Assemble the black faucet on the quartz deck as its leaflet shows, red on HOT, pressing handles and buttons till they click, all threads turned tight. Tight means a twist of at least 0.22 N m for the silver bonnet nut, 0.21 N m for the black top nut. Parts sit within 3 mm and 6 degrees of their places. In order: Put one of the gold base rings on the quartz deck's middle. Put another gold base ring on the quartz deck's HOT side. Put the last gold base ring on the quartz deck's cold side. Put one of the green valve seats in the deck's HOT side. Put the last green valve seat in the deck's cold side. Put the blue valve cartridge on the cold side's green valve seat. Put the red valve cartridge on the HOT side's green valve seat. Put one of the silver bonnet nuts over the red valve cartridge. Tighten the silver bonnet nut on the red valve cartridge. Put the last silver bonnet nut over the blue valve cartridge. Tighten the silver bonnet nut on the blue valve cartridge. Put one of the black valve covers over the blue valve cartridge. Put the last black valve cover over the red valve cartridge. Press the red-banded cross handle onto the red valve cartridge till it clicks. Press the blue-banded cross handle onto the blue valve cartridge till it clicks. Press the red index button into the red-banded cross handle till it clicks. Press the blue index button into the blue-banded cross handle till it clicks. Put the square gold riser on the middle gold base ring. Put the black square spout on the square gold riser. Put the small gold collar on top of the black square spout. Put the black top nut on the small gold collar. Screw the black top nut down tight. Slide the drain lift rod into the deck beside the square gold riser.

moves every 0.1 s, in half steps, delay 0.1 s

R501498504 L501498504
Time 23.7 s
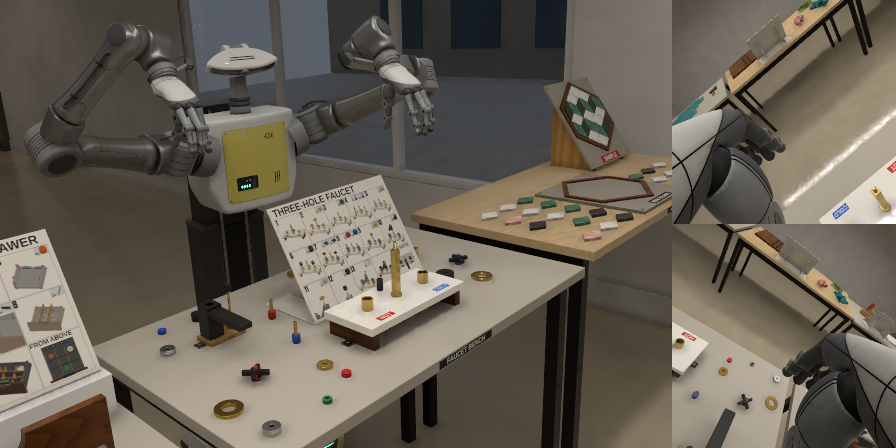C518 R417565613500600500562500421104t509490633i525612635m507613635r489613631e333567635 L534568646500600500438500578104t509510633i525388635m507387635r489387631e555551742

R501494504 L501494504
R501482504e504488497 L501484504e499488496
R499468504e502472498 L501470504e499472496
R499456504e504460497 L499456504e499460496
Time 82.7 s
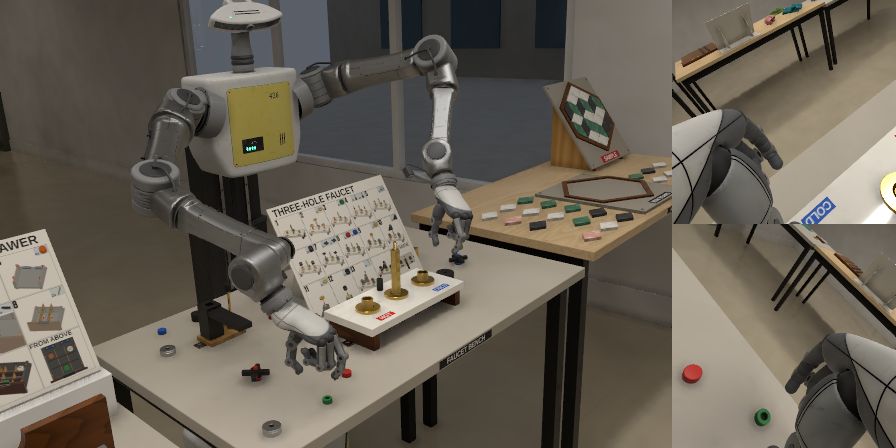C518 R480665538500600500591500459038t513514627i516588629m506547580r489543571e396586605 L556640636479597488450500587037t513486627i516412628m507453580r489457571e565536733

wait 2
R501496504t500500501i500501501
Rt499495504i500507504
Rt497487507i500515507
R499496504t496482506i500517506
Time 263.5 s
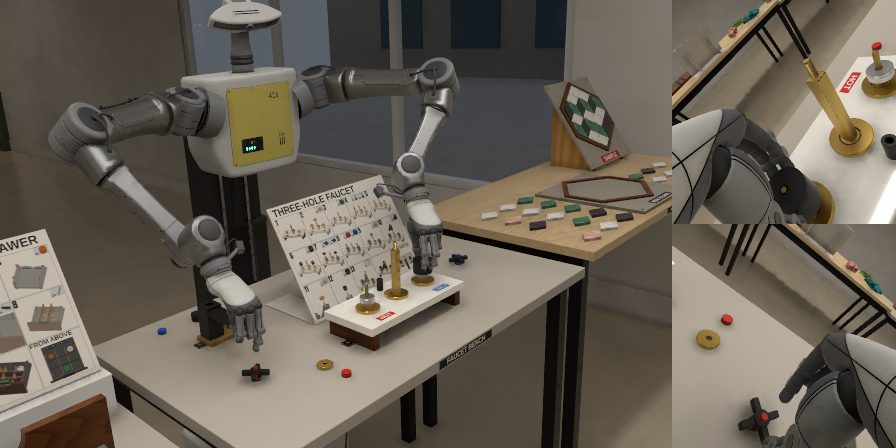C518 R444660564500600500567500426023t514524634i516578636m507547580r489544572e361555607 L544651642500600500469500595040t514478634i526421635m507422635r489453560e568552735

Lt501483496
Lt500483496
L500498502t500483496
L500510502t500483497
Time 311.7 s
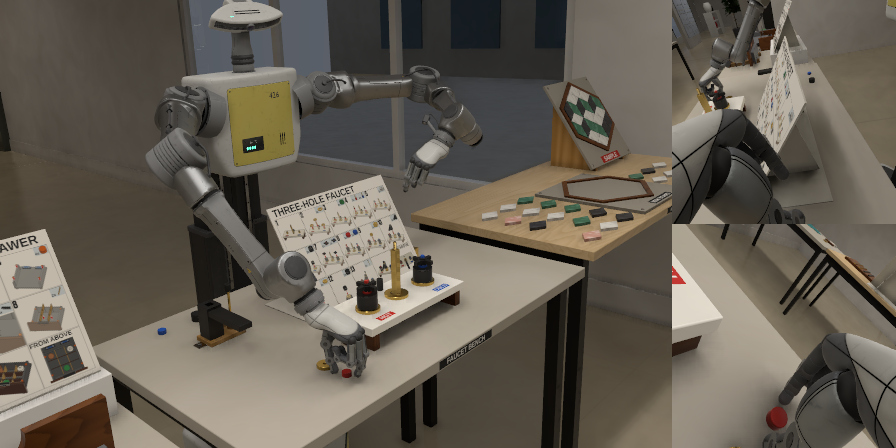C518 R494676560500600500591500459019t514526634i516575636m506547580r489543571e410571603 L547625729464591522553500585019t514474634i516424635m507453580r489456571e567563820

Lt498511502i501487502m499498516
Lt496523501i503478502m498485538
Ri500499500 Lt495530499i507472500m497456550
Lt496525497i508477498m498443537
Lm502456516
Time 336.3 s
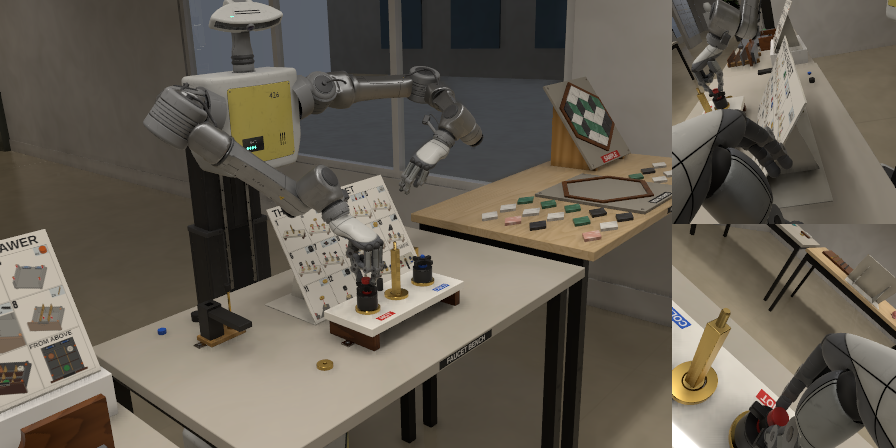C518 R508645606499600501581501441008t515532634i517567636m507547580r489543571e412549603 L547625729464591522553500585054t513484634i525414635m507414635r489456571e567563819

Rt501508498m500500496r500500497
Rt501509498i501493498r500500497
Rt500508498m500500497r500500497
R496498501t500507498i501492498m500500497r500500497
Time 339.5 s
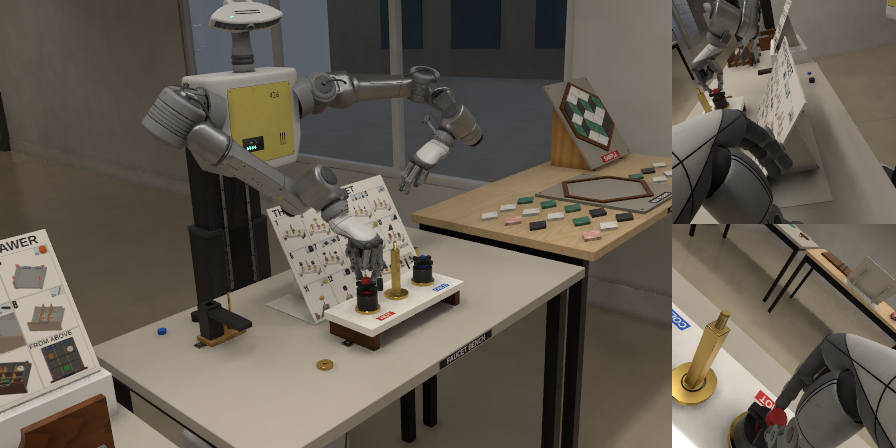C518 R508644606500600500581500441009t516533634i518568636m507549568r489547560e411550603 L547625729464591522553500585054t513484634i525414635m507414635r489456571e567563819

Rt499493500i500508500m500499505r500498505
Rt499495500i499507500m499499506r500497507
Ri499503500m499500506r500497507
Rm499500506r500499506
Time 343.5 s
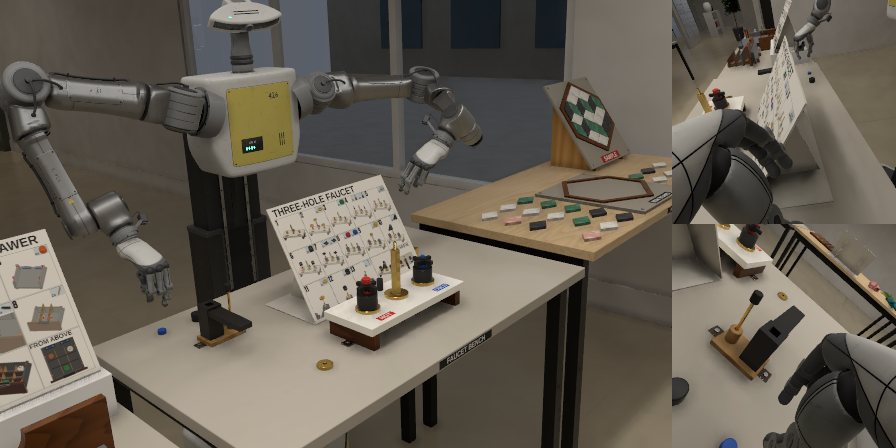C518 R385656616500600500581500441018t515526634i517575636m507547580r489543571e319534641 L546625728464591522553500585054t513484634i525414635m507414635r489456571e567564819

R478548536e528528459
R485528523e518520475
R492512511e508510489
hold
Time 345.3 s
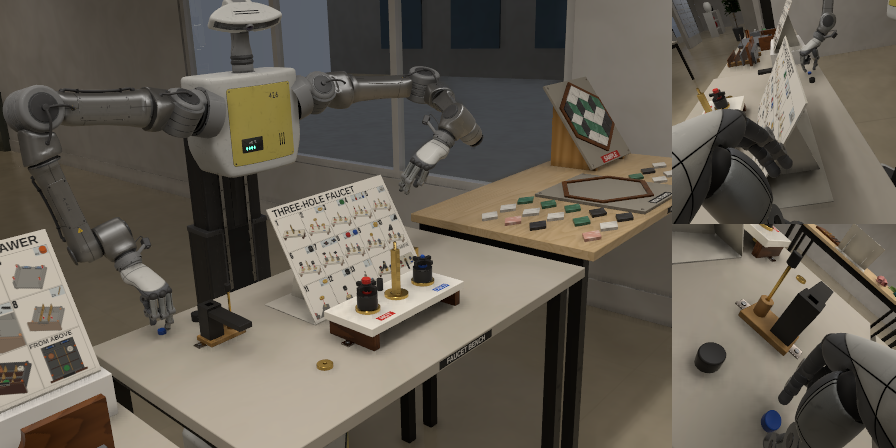C518 R384673620500600501581501441018t515526634i517575636m507547580r489543571e330545626 L546625728464591522553500585054t513484634i525414635m507414635r489456571e567564819

R498512502e505514493
Re502506498
hold
Ri499500500
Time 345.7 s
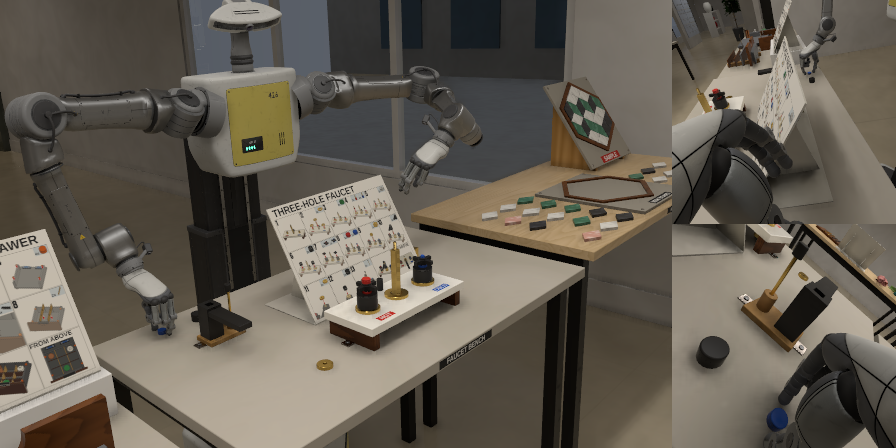C518 R384676621500600500581500441018t515526634i517575635m507547580r489543571e331548625 L546625729464591522553500585054t513484634i525414635m507414635r489456571e567564819

Rt500502500i499499500
Rt501505500i500495500
hold
Rt501504500i500495500
Rt500504500i500494500
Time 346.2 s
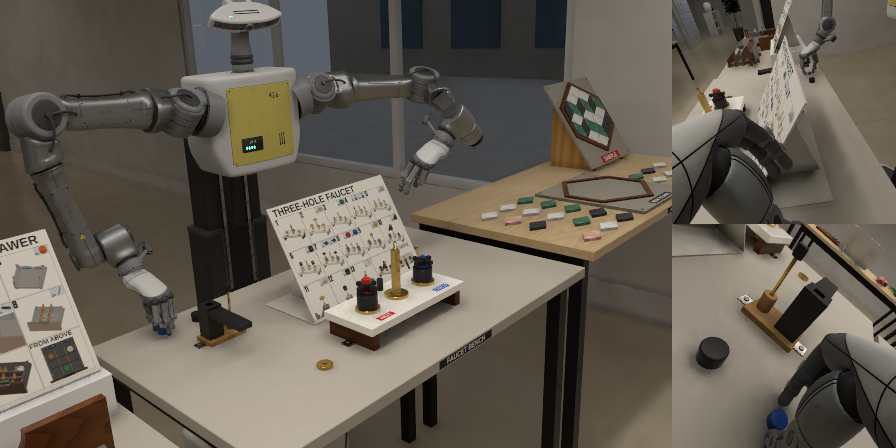C518 R385676620500600500581500441013t515530634i516573636m507547580r489543571e331548625 L546625729464591522553500585054t513484634i525414635m507414635r489456571e567564819

Ri500494500
Rt501503500i501493499
Rt501504500i501492499
Rt500500499i501496499
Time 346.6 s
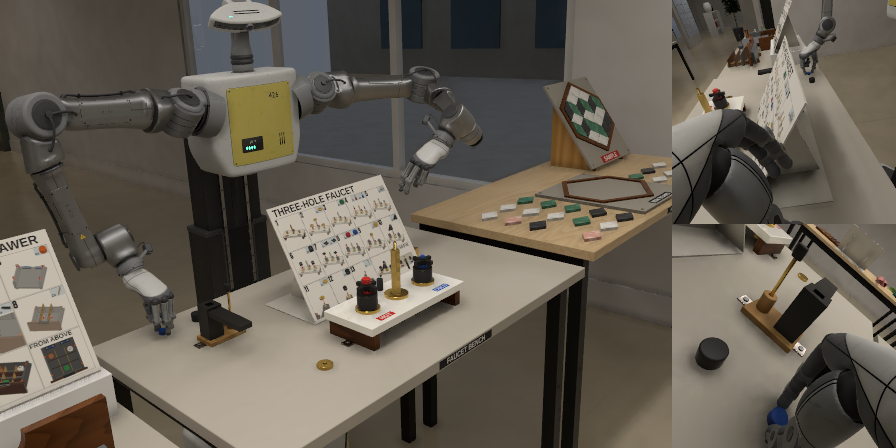C518 R385676620500600500581500441008t516534634i516569636m507547580r489543571e331547625 L546625729464591522553500585054t513484634i525414635m507414635r489456571e567564819

Rt500504499i501493498m500500499r500500499
Rt500507498i501491497m500500496r500500497
Rt501508498
Rt501508498i501493498m500500497r500500497
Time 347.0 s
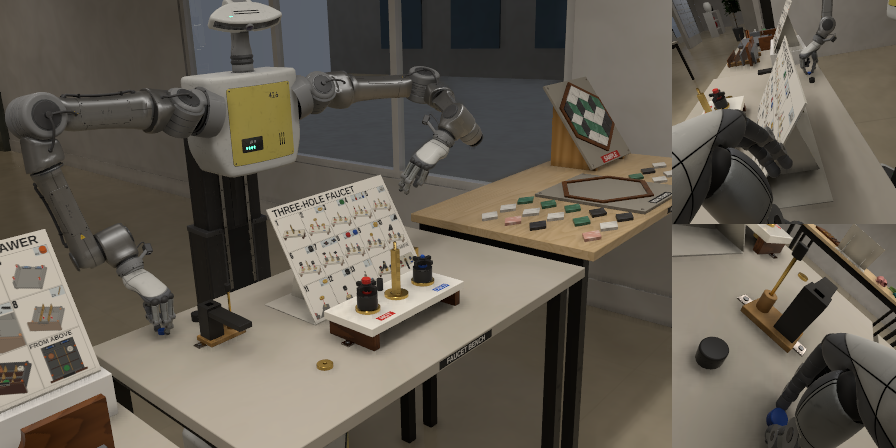C518 R384676620500600500581500441007t516534634i517567635m507547579r489543570e331548625 L546625729464591522553500585054t513484634i525414635m507414635r489456571e567564819

Rt501507498m500500497r500500497
R496498501t501507498m500500497r500500497
R498484500e484488515
R500468500m500500497r500501497e476480526
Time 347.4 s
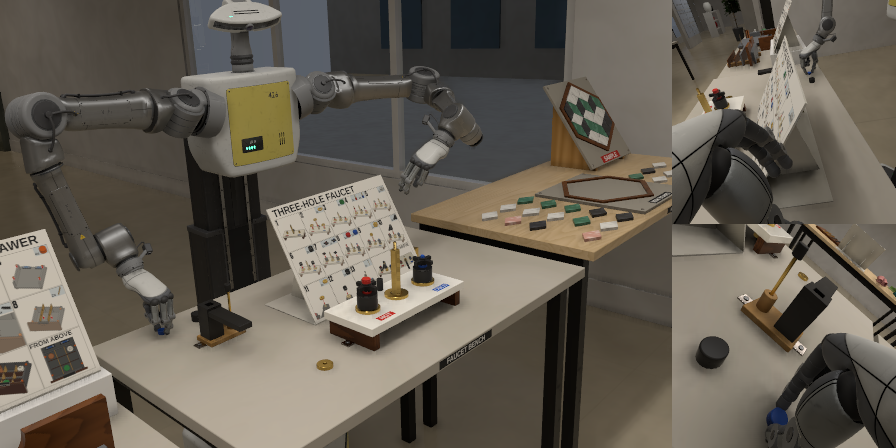C518 R384676620500600500581500441007t516534634i517567635m507547574r489544566e331547625 L546625729464591522553500585054t513484634i525414635m507414635r489456571e567564819

R504458489e480470526
R516454473m500500497r500501498e487470520
R529446455500502500500
R539436439m500501498r500501499
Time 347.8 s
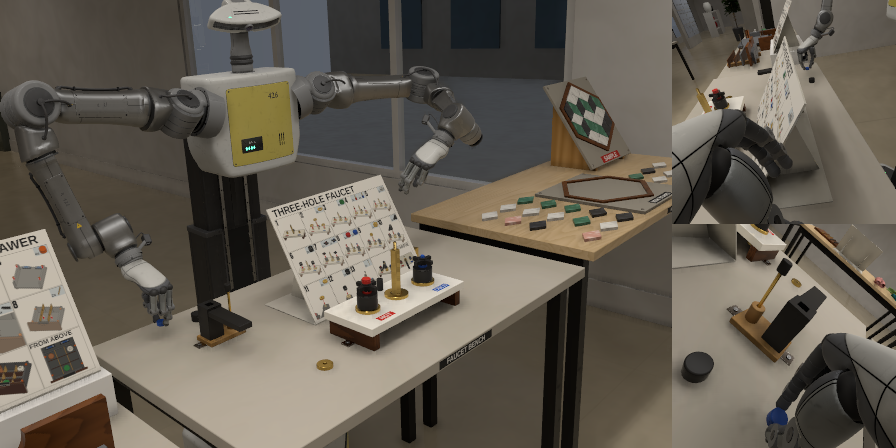C518 R386668617500600500581500441007t516534634i517567635m507547571r489545563e326542630 L546625729464591522553500585054t513484634i525414635m507414635r489456571e567564819

R541430430
R539432431500502498500
R537438439
R532446446
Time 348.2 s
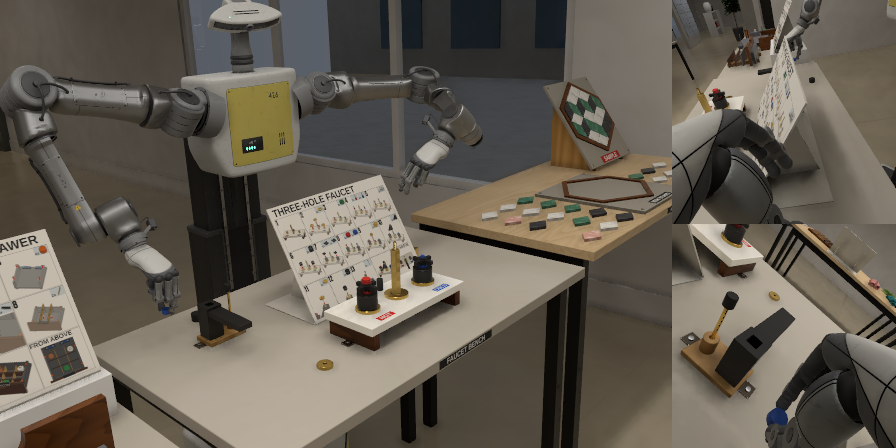C518 R395654603500600501580500440007t516534634i517567635m507548570r489545562e324535634 L546625728464591522553500585054t513484634i525414635m507414635r489456571e567564819

R530450450498502500500
R528450451e500496502 Le502500498
R528452451
R528446447498502502500
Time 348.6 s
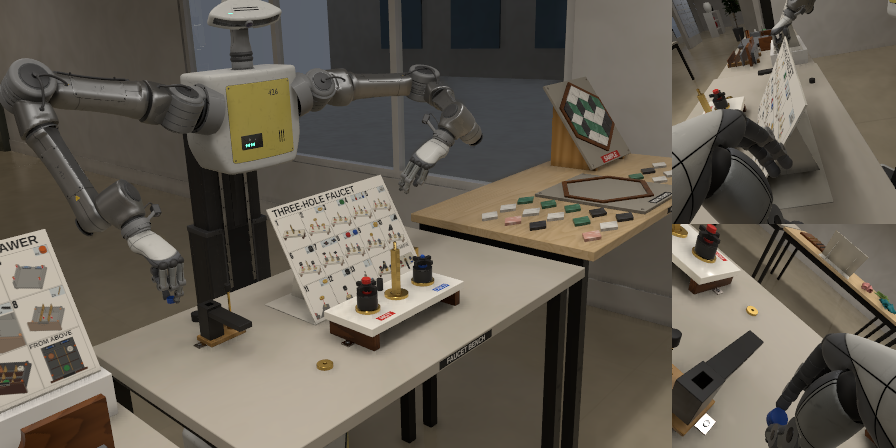C518 R402643591501600500579499439007t516534634i517567635m507548570r489546562e325533634 L546625728464591522553500585054t513484634i525414635m507414635r489456571e567563819

R537432441498504502500
R550434443
R568438455498502502500
R586446470498504502500
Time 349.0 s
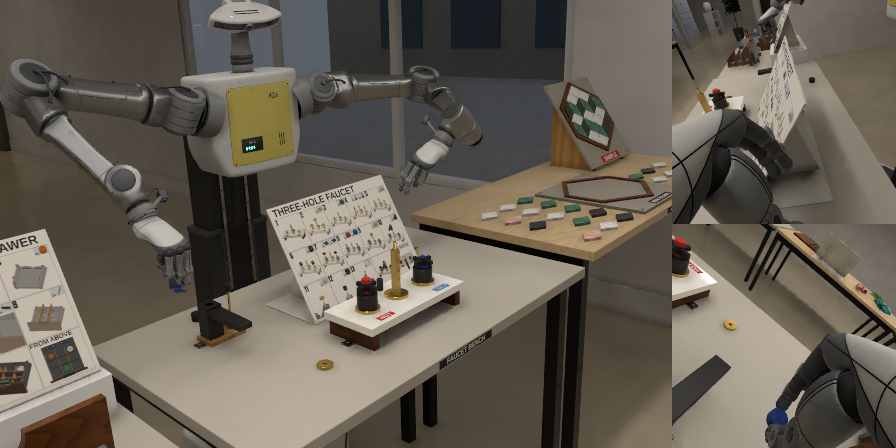C518 R410631578501600501578500438007t516534634i517567635m507548570r489546562e326533633 L546625729464591522553500585054t513484634i525414635m507414635r489456571e567563819

R596460492
R601474512498504500500
R605482523498506500500
R604486528498506500500
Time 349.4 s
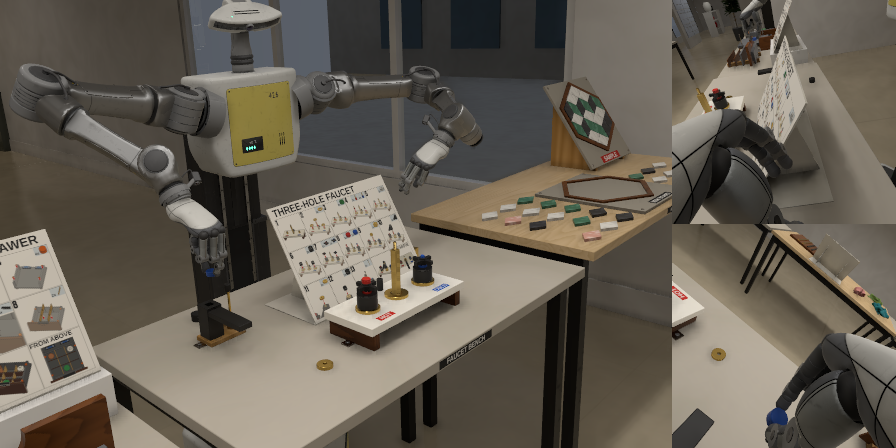C518 R431622575500600501577500436007t516534634i517567635m507548570r489546562e336535623 L546625728464591522553500585054t513484634i525414635m507414635r489456571e567563819

R604486530
R604486532500504500500e583514452
R604488530500504500500e590510455
R604488530498504498500
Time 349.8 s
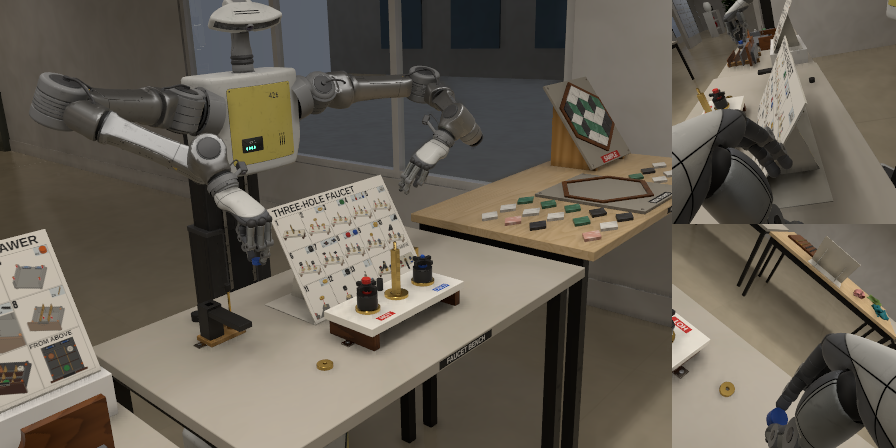C518 R454619581500600501574501433007t516534634i517567635m507548570r489546562e352539613 L546625729464591522553500585054t513484634i525414635m507414635r489456571e567563819

R604486530498504498500
R604486530500504500500
R602486530500504500500
R602488530498504500500e609504482
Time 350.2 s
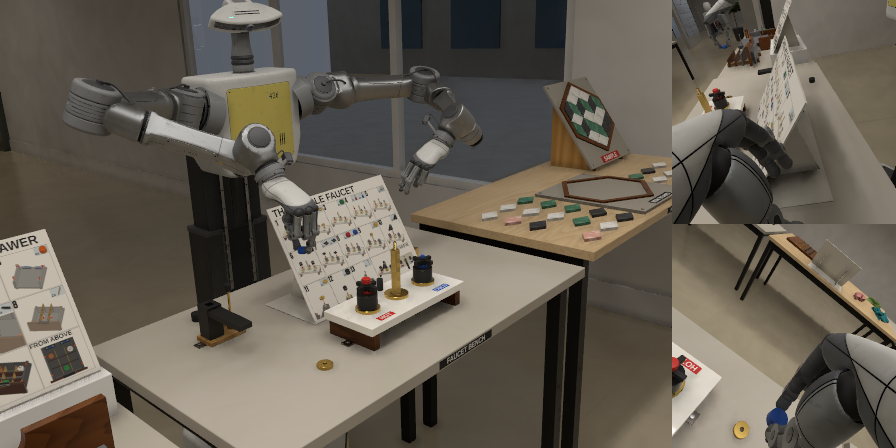C518 R477617587500600501572501431007t516534634i517567635m507548570r489546562e372542605 L546625729464591522553500585054t513484634i525414635m507414635r489456571e567563819

R602486528498504498500e612502490
R604486530500504498500e607506495
R602488530500504498500e612510502
R599492535e609508509
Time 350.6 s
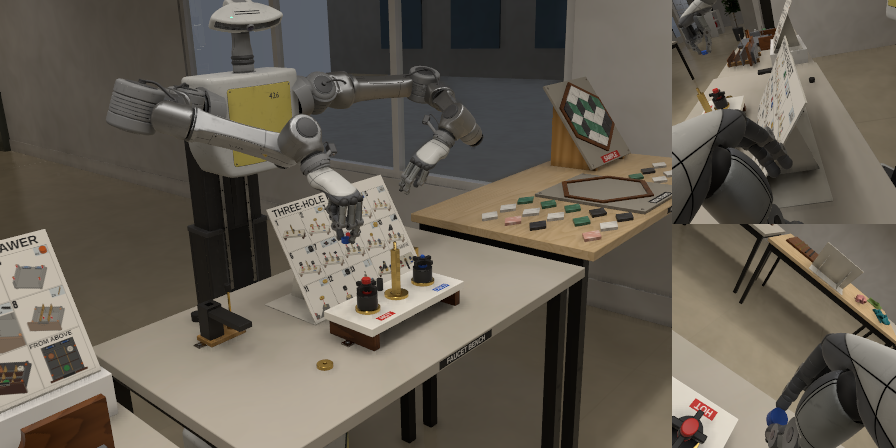C518 R501615593500600501570501428007t516534634i517567635m507548570r489546562e395543602 L547625729464591522553500585054t513484634i525414635m507414635r489456571e567563819

R594502543
R588510555
R574524569498496498500
R560536579498492498500e574528520
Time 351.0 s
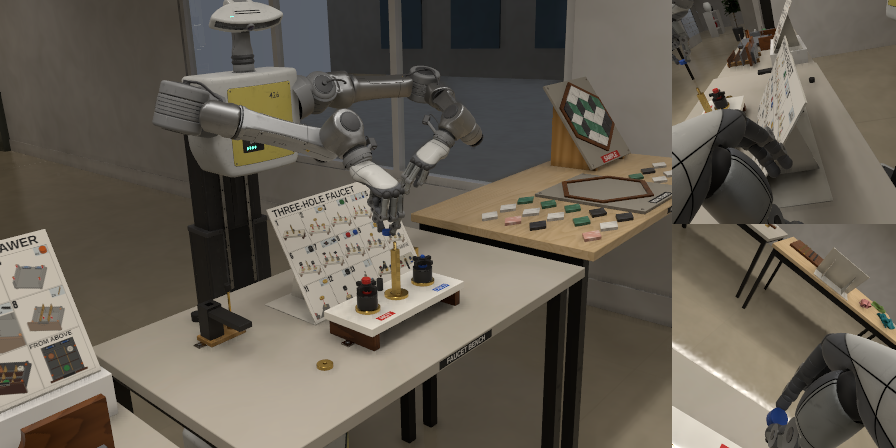C518 R522615602500600501569501428007t516534634i517567635m507548570r489546562e417545604 L547625729464591522553500585054t513484634i525414635m507414635r489456571e567563819

R546544584500490498500
R538548587500488498500t502507498
R535550588500488500500
R535550588500488500500e561538528
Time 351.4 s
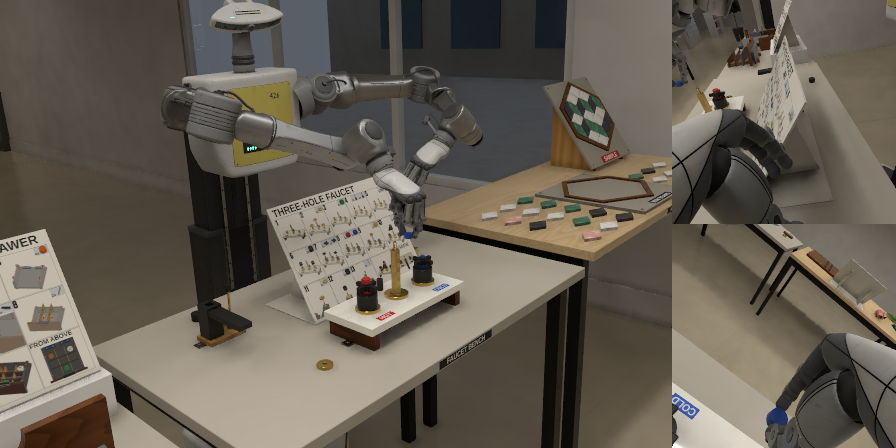C518 R534624620500600500574500433007t516534634i517567635m507548570r489546562e432552609 L547625729464591522553500585054t513484634i525414635m507414635r489456571e567563819

R534548584502488498500t503507499i501494499e558536531 Le502506498
R530542572502490498500t503507499
R521536551500494500500t503508498
R509530531500496500500t503507498i501492498
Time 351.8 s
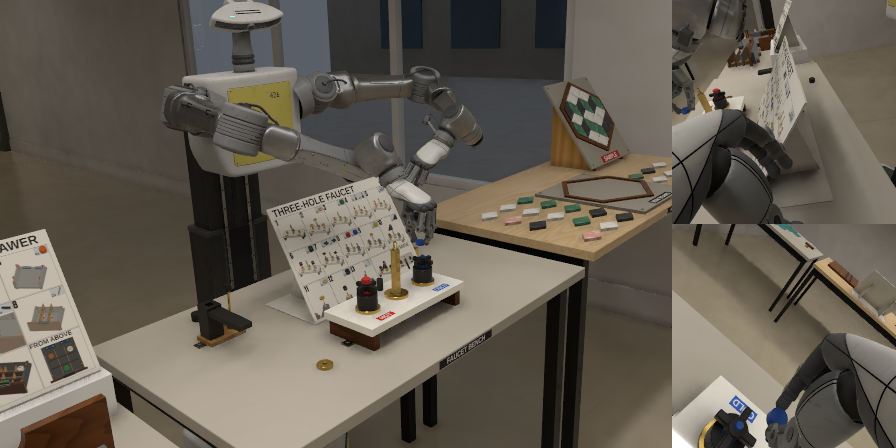C518 R543635638500600500579500439007t516535634i517567636m507548569r489546562e444560615 L547625729464591522553500585054t513484634i525414635m507414635r489456571e567563819

R502526514t503507498
R499522504t503506499
R496512501t503506499
R496502501500500498500t503506499
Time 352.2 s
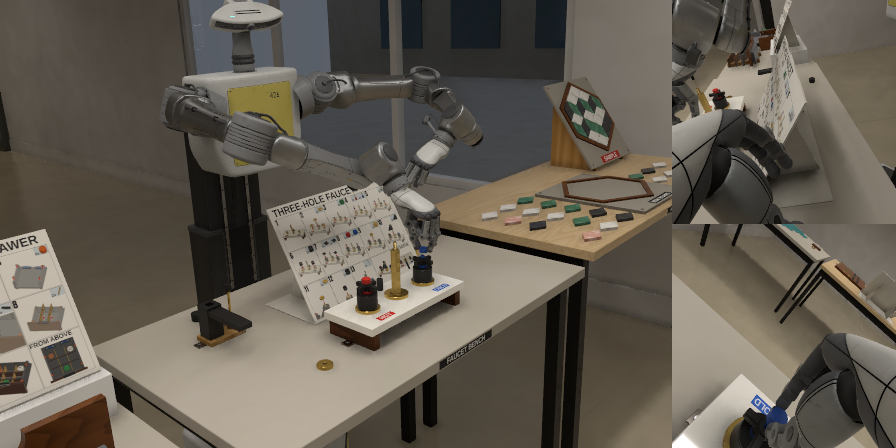C518 R545641642499600500581501441007t516535634i517567636m507548569r489546562e447565617 L547625729464591522553500585054t513484634i525414635m507414635r489456571e567563819

Rt503507498
Rt503507498
Rt503507498
Rt503507498
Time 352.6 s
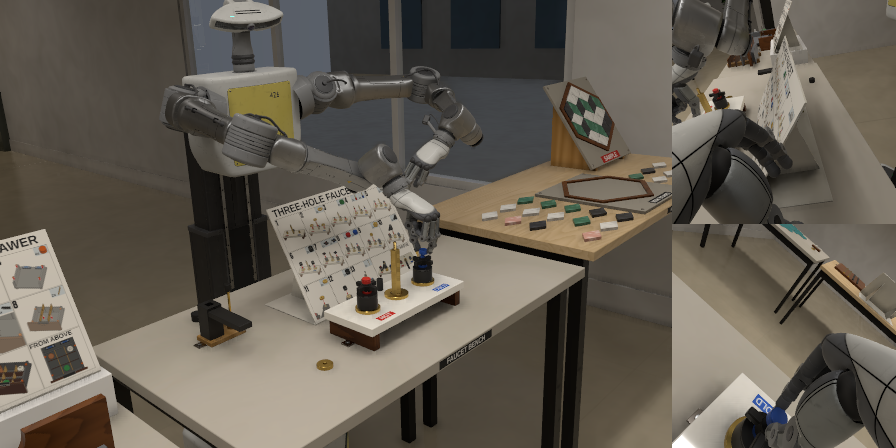C518 R544642642500600500581500441007t516535634i517567636m507548569r489546562e447566617 L547625729464591522553500585054t513484634i525414635m507414635r489456571e567563819

R496498499t503507498
Rt503506499
Rt503506499
Rt503507499
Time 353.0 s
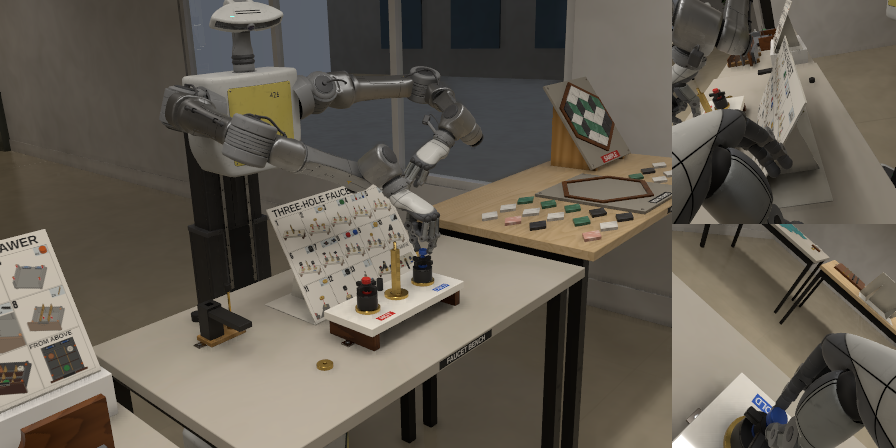C518 R544642642500600500581500441007t516535634i517567636m507548569r489545562e446566617 L547625729464591522553500585054t513484634i525414635m507414635r489456571e567563819

Rt503507498i500493498
Rt503507498
R494498501t503507498
Rt503507498
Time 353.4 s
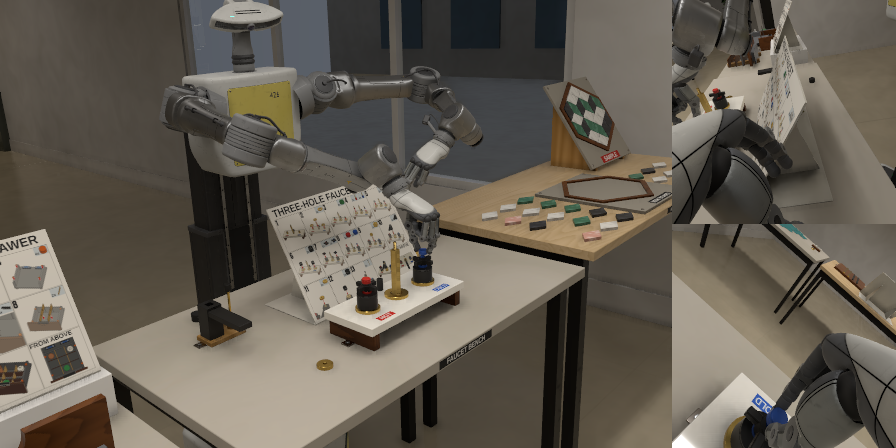C518 R544642642500600500581500441007t516535634i516567636m507548569r489546562e447566617 L547625729464591522553500585054t513484634i525414635m507414635r489456571e567563819

R494500501t503506498
Rt503506498
R496502501t503506499
R496504501t503507499
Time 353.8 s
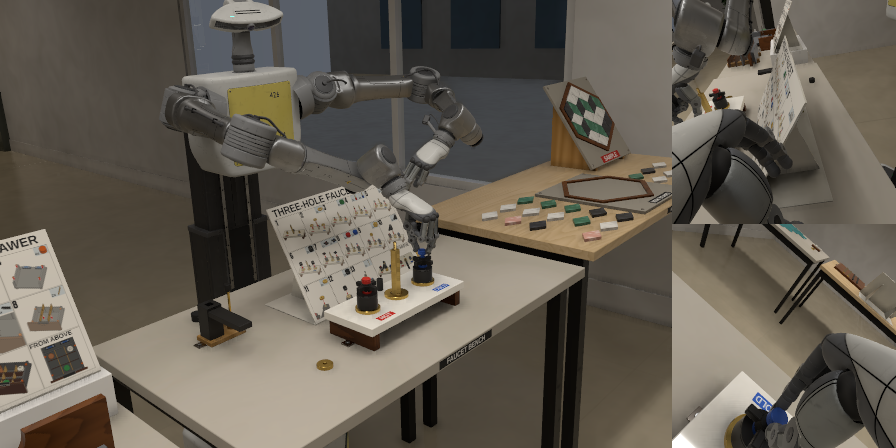C518 R544642642500600500581500441007t516535634i516567636m507548569r489546562e446566617 L547625729464591522553500585054t513484634i525414635m507414635r489456571e567563819

R496506501t503507499
R498506500t503507498
Rt503506498
Rt503506498
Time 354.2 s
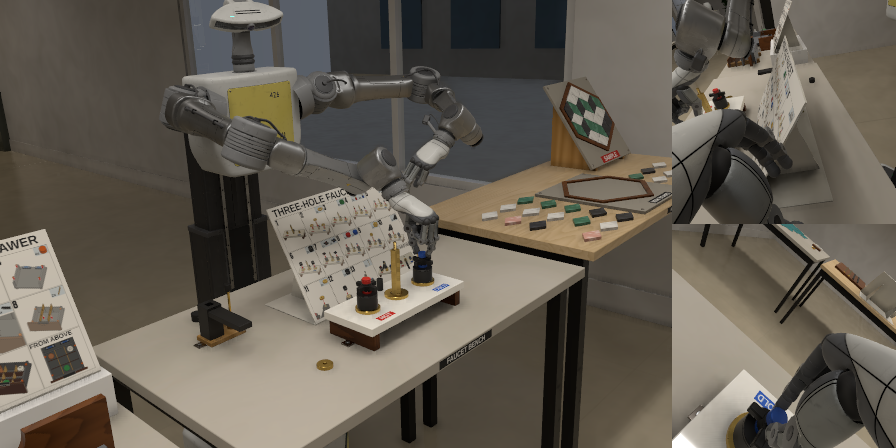C518 R544644642500600500581500441007t516535634i516567636m507548569r489546562e446567617 L547625729464591522553500585054t513484634i525414635m507414635r489456571e567563819

Rt503506498
Rt503507499
Rt503507498i501492497
R496502501t504515496i503484495m500499501
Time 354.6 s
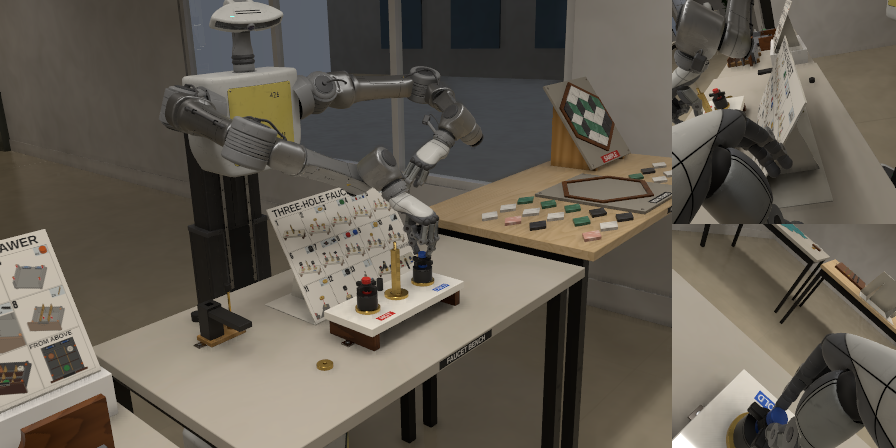C518 R544644642500600500581500441007t516535634i516567636m507548569r489546562e446567617 L547625729464591522553500585054t513484634i525414635m507414635r489456571e567563819

R496506501t505524491i505475490
R496510501t505527489i505473489m500500499r500501499
R496512501t505527489i503472488
Ri502472488m500501498r500501499
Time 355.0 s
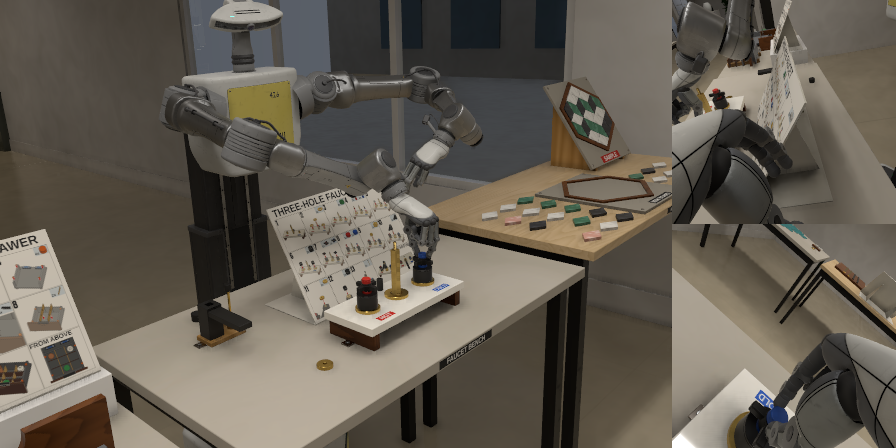C518 R544645642500600500581500441005t516536633i518566636m507548569r489546562e446568617 L547625729464591522553500585054t513484634i525414635m507414635r489456571e567563819

R496510499r500500499
R496502499e507494503
R496492499
R496488499
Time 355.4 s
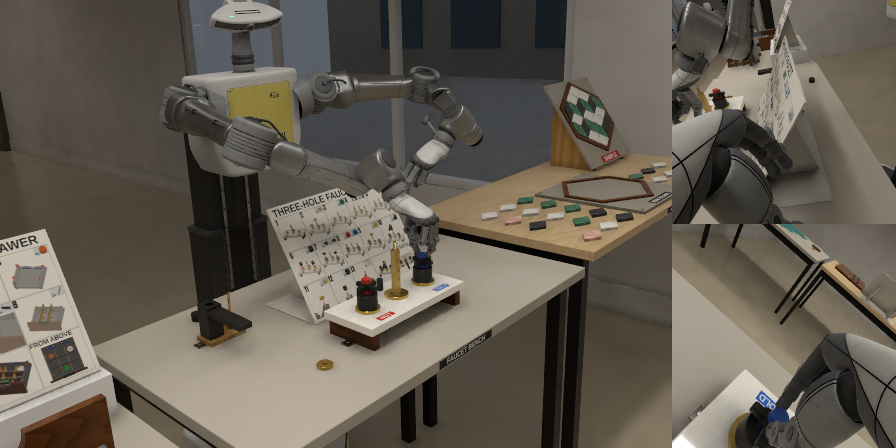C518 R544645642500600500581500441005t516536634i517566635m507549568r489546561e447567617 L547625729464591522553500585054t513484634i525414635m507414635r489456571e567564819

hold
hold
Rt501518493i504480491
Rt500511496
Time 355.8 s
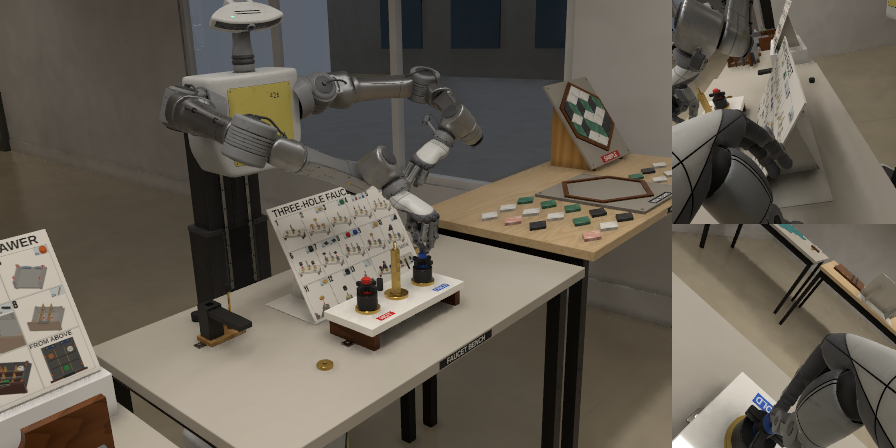C518 R544643642501600500581499441000t519549629i518559634m507549568r489546560e446566617 L547625729464591522553500585054t513484634i525414635m507414635r489456571e567563819

Rt499505498i503485494
Rt498490505i499506502m500498512r500497511
Rt498487504i499508502 L496502501
Rt497484504i498511502 L496522499
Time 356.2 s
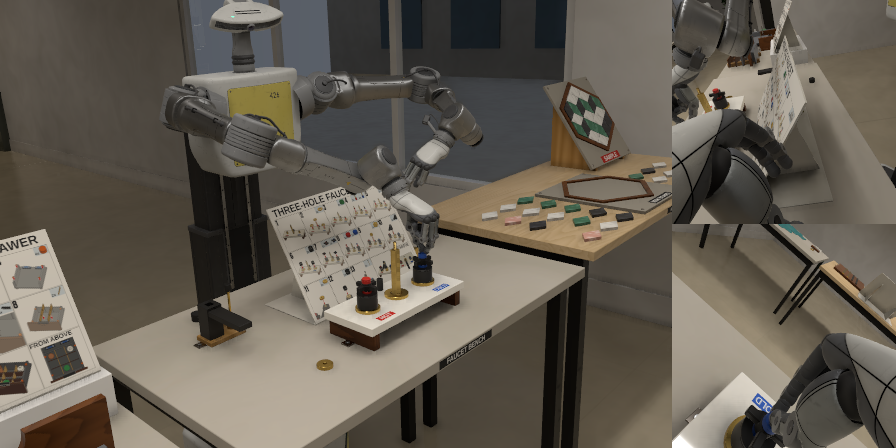C518 R544643642501600500580499441000t518547631i518561635m507547574r489544566e446566617 L547625729464591522553500585054t513484634i525414635m507414635r489456571e567563819

R494506501t496478503i499510500 L495542497
Rt496478502 L495556495
Rt499492500 L495564495
Rt500501500 L495568495
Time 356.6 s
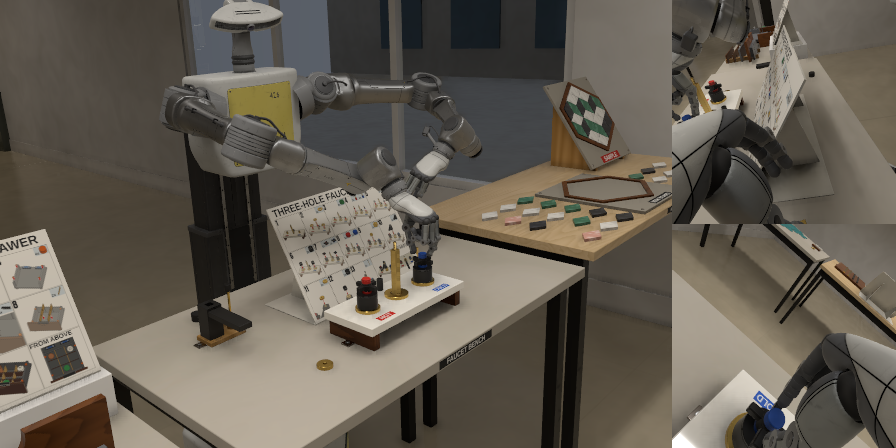C518 R544644642500600500580500441018t514525634i517572635m507547580r489543571e446566617 L546636728464590522553500585054t513484634i525414635m507414635r489456571e567569818

L493566495
L493566495
R496494501 L495566495500502498500
R498476500t500501500 L495568495
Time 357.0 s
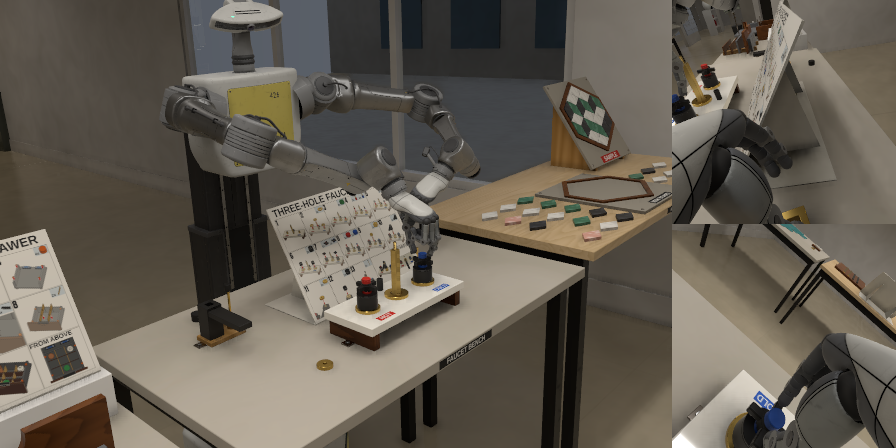C518 R544643642500600500581500441015t515528634i517572635m507547580r489543571e446566617 L546651727464590522553500585054t513484634i525414635m507414635r489456571e567578815

R494456499500498500500 L493566495
R479446493500494500500 L493560497
R461440486500488500500 L494554499
R440438479500480500500e437446464 L496540499
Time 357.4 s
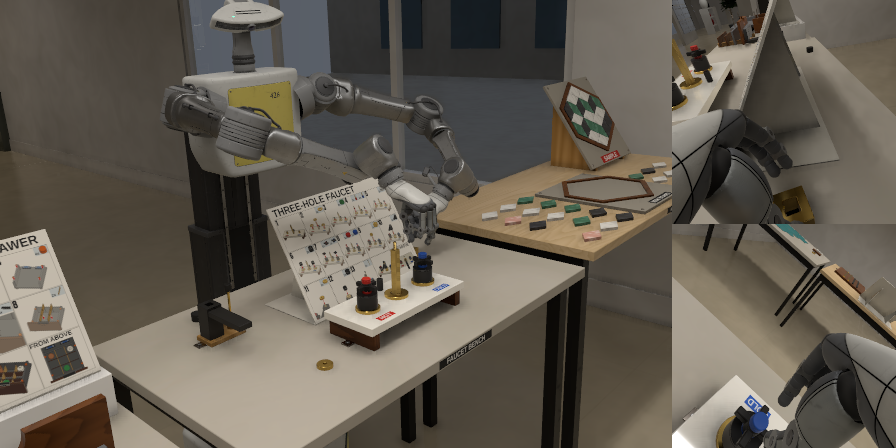C518 R541634641500600500582500443015t515529634i517572635m507547580r489543571e444561615 L545665726464590523554500584054t513484634i525414635m507414635r489456571e566587811

R420440470500474502500e414442457 L497530496
R405456465502470502500e398454460 L498524498
R397476462502468502500e387468464 L496522501
R394488461502466502500e384474472 L496512501
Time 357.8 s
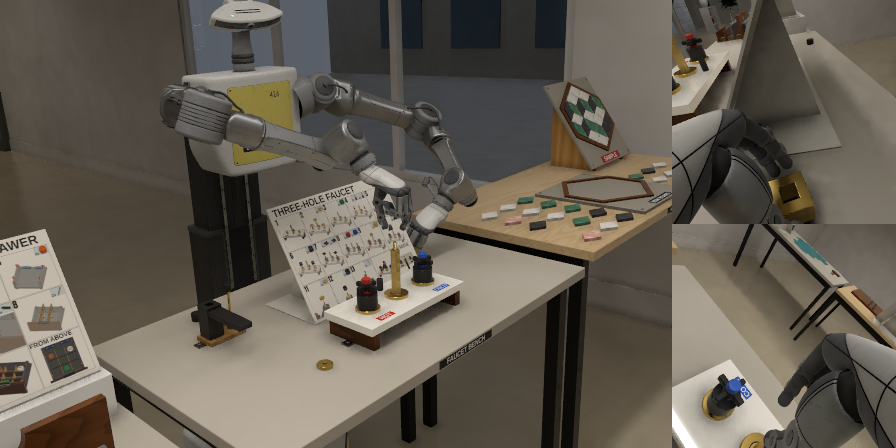C518 R524624635500600500592500461015t515529634i517572635m507547580r489543571e425550606 L545672725464591523554500584054t513484634i525414635m507414635r489456571e565592809

R394494461502464502500e379474479
R392500461502464502500e385472490
R390500459500464500500e384468499
R392498461500466500500e392456508
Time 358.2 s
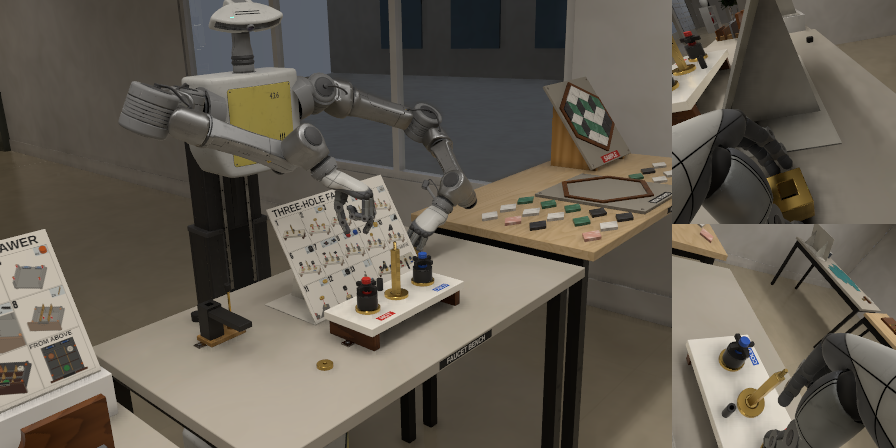C518 R501623626500600500599500487015t515529634i517572635m507547580r489543571e399545602 L545673725464591522554500584054t513484634i525414635m507414635r489456571e565593809

R392500461502466502500
R392500461502464502500
R394500461502464502500
R398500460500468502500
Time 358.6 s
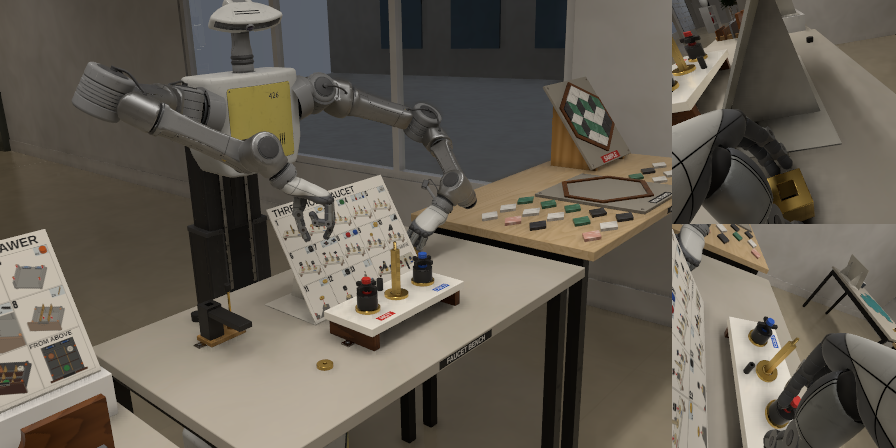C518 R478623618500600500599500513015t515529634i517572635m507547580r489543571e376534605 L545673725464591523554500584054t513484634i525414635m507414635r489456571e565593809

R402498461500470502500e443470525
R401500463501468504500e432508519
R397500466501464504500e432522519
R395506462500464502500e438520520
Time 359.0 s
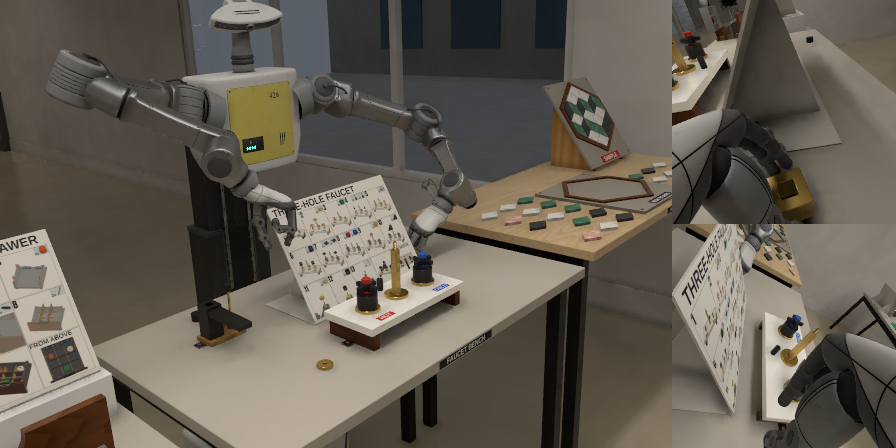C518 R456623610500600499593500536015t515529634i517572635m507547580r489543571e361528612 L545673725464591522554500584054t513484634i525414635m507414635r489456571e565593809

R397514464502464502500e454520516
R403530465502466502500e469520509
R409550466502470502500e486524500
R422566470501474504500
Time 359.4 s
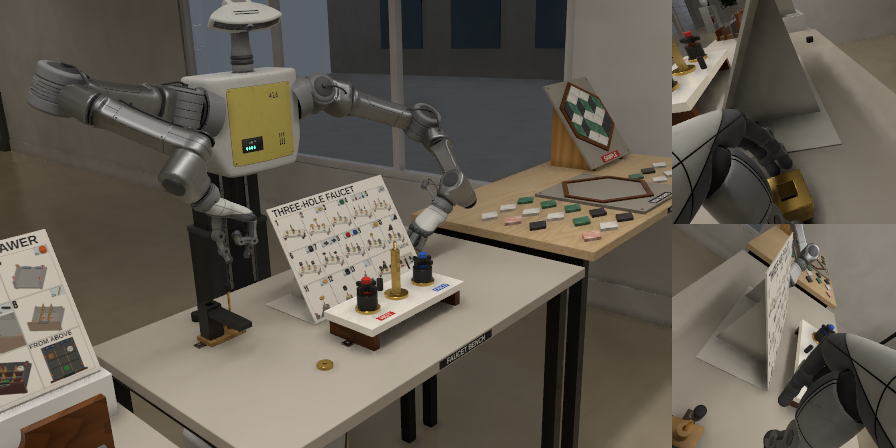C518 R435628602501600500581499559015t515529634i517572635m507547580r489543571e349532616 L545673725465591523554500584054t513484634i525414635m507414635r489456571e565593809

R435574476501478504500
R453564485500486502500
R468546491500490502500
R483522497
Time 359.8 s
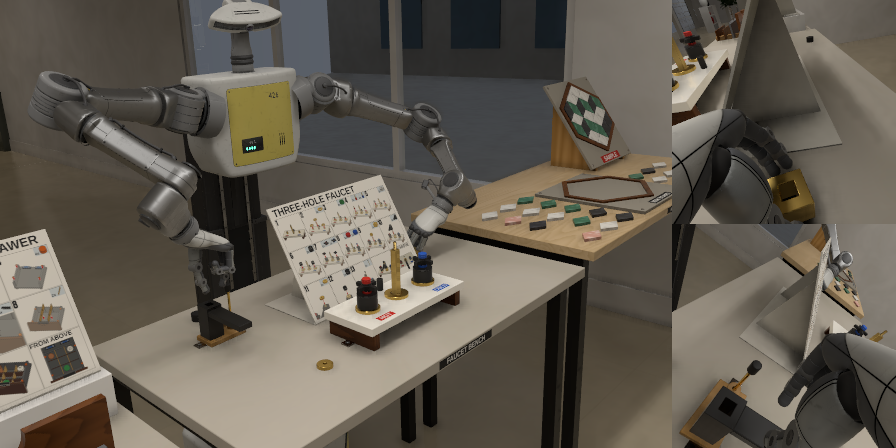C518 R423642597500600501572499570015t515529634i517572635m507547580r489543571e349538614 L545673725465591523554500584054t513484634i525414635m507414635r489456571e565593809

hold
R498498502498500500500
hold
hold
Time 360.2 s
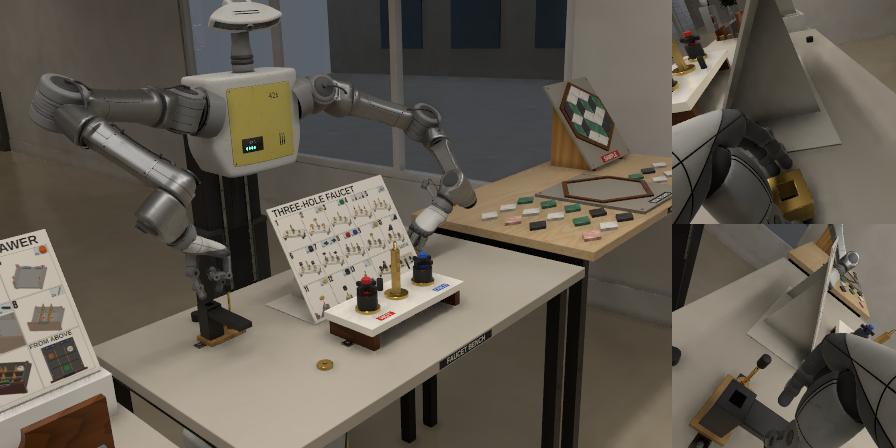C518 R421644597500600500571500571015t515529634i517572635m507547580r489543571e349540614 L545673725465591523554500584054t513484634i525414635m507414635r489456571e565593809

hold
hold
R502500502 L502498502
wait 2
R498498502 L498500500
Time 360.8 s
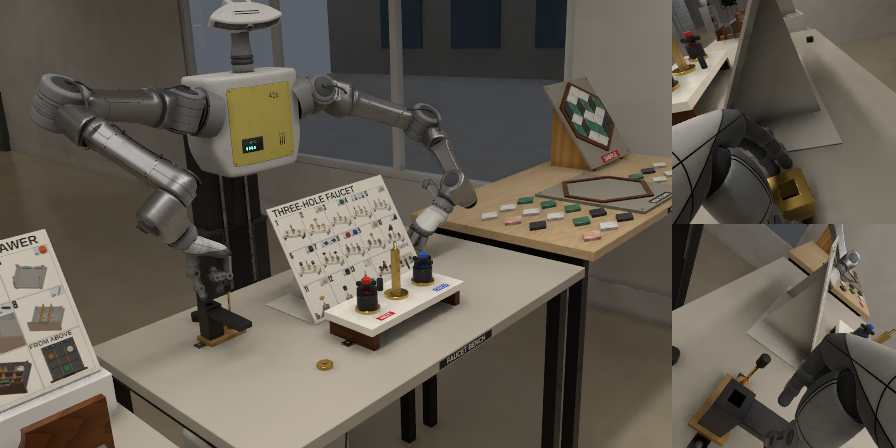C518 R422644597500600500571500571015t515529634i517572635m507547580r489543571e349540614 L545673725464591523554500584054t513484634i525414635m507414635r489456571e565593809

hold
Rt500499500i500502501m499500501
Rt499492501i500511502m499501510
Rt496479502i503523503m498510532
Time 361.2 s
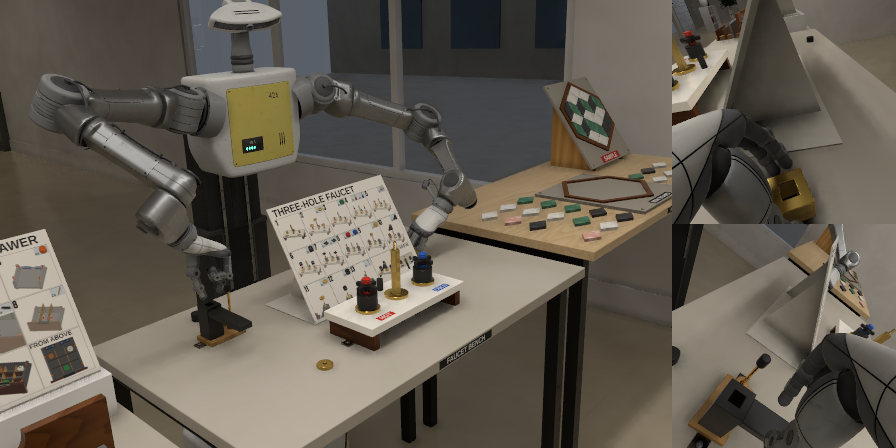C518 R422644597500600500571500571016t515528635i517574636m507547581r489543571e349540614 L545673725465591523554500584054t513484634i525414635m507414635r489456571e565593809

Rt495468500i507532500m499540550
Rt495470497i506526497m499556543
Ri506517497m502547523
Rt499491498m502529503
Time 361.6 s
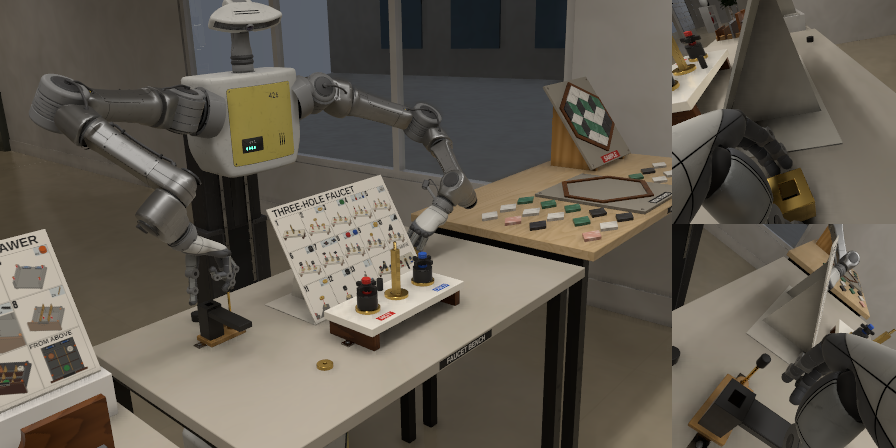C518 R422644597500600500571500571087t510495634i523607636m505591635r489543571e349540614 L545673725465591523554500584054t513484634i525414635m507414635r489456571e565593809

Rm501515499
hold
hold
Rt501505501i500495501m500495501 Lt500497500i500502500m500502500
